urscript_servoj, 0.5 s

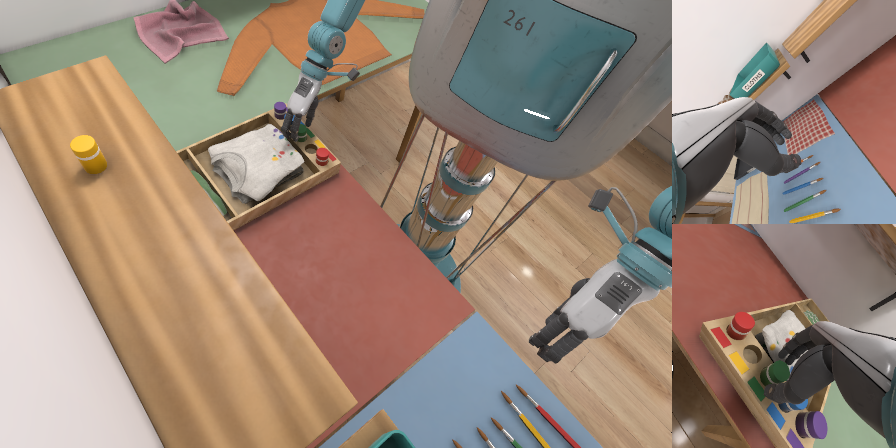R joints -55 31 6 97 53 -6 -21, 111 -409 77, 2 1 -100, 100 -1 2, 47, tips 15 16 124, 21 78 125, 4 78 125. L joints 27 56 -47 131 24 -71 53, 402 215 334, 8 -1 -100, -98 17 -8, 28, tips 15 -25 124, 21 -68 125, 4 -69 125. Torso joints 516. Base. Camera 740 12 866, -48 -21 -85, -55 83 11
servoj([-0.9556, 0.5462, 0.1114, 1.6880, 0.9273, -0.0980, -0.3608]) # right
rq_move(131) # right
set_thumb([0.015, 0.016, 0.124]) # right
set_index([0.021, 0.078, 0.125]) # right
set_middle([0.004, 0.078, 0.125]) # right
servoj([0.4668, 0.9764, -0.8289, 2.2871, 0.4110, -1.2423, 0.9230]) # left
rq_move(180) # left
set_thumb([0.015, -0.025, 0.124]) # left
set_index([0.021, -0.068, 0.125]) # left
set_middle([0.004, -0.069, 0.125]) # left
set_torso([0.516])
set_base([0.000, 0.000, 0.0000])

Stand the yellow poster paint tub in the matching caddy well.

servoj([-1.0767, 0.4488, 0.3638, 1.9998, 0.8285, -0.3668, -0.2745]) # right
rq_move(130) # right
rq_move(181) # left
set_base([0.000, 0.000, 0.0002])
